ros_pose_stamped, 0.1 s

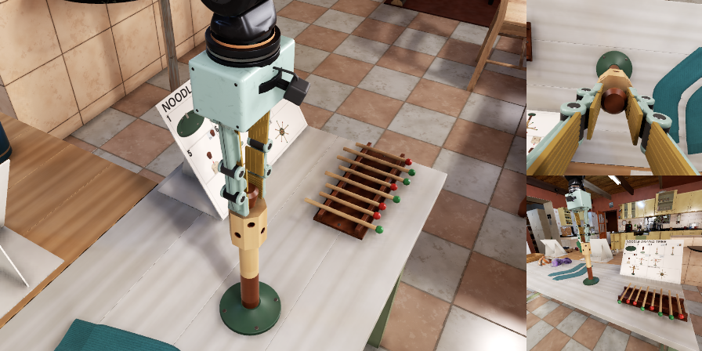R 960 -65 316, 0 0 -100, 4 100 0, 33. Camera 653 400 856, 38 -63 -67, -86 -51 0
pose: {position: {x: 0.9602, y: -0.0652, z: 0.3159}, orientation: {x: 0.021, y: 1.000, z: 0.000, w: 0.001}}
gripper: {position: 0.0332}

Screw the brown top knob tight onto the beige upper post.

pose: {position: {x: 0.9593, y: -0.0656, z: 0.3179}, orientation: {x: 0.198, y: 0.980, z: 0.004, w: 0.000}}
gripper: {position: 0.0193}
